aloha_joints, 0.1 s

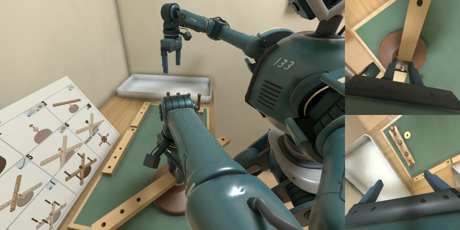R joints 104 52 -83 101 -77 106 -110, 442 -250 231, -1 0 -100, 32 95 0, 110. L joints 104 57 -107 128 -88 81 -62, 354 206 84, 0 0 -100, 74 -67 0, 32. Torso joints 376. Base. Camera 314 478 474, 15 -81 -57, -99 -16 -2
[1.808, 0.988, -1.874, 2.229, -1.533, 1.406, -1.087, 0.29, 1.814, 0.916, -1.447, 1.770, -1.347, 1.849, -1.925, 1.00, 0.376, 0.000, 0.000, 0.000]

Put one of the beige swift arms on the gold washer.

[1.804, 0.988, -1.877, 2.227, -1.538, 1.402, -1.096, 0.42, 1.805, 0.890, -1.454, 1.756, -1.356, 1.835, -1.873, 0.96, 0.376, 0.000, 0.000, 0.000]
